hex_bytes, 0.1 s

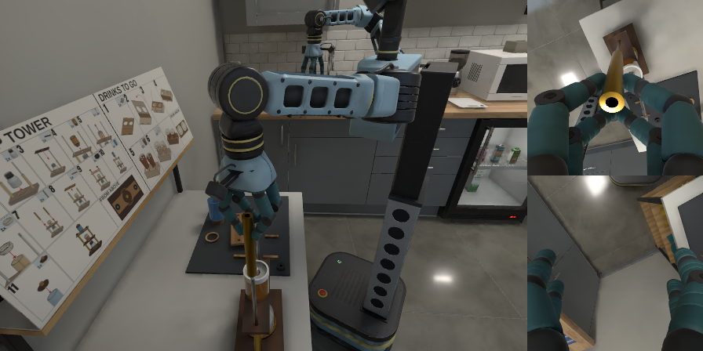R 208 241 1275, 0 100 0, -55 0 -84, 112, tips 19 -66 131, 19 66 131, -19 66 131, -19 -66 131. L -28 305 363, 4 100 -2, -89 5 44, 10, tips 19 12 130, 19 -14 131, -19 -5 130, -19 5 130. Base. Camera 719, -2 50 86, 100 3 0

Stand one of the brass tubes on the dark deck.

8008008008008008000008008008008008008008008008008008008007FF7FC81D800800800FFF800800800800800800800800800800800800800800800
